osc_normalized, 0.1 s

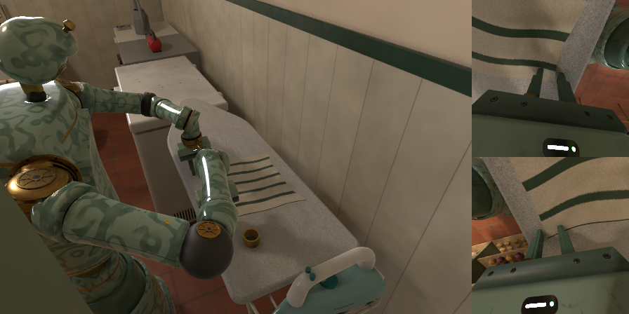R 417 -166 892, 3 0 -100, 100 -4 3, 29. L 425 83 893, 4 -1 -100, -100 5 -4, 28. Camera 260 -738 1561, 28 75 -60, 92 -39 -5

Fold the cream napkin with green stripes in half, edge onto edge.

[0.015, 0.003, -0.001, 0.000, -0.004, 0.003, 0.61, 0.013, 0.000, 0.000, 0.004, 0.011, 0.001, 0.61]
